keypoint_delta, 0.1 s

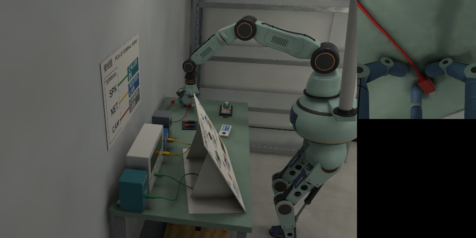R 73 797 1766, 1 100 5, -25 -5 97, 30, tips 0 -23 133, 20 11 132, -20 11 132. Base. Camera 797, 1 44 90, 100 -1 0

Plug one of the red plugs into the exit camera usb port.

R500501500499499504501499495t500503500i498499500m502499500 B500500500
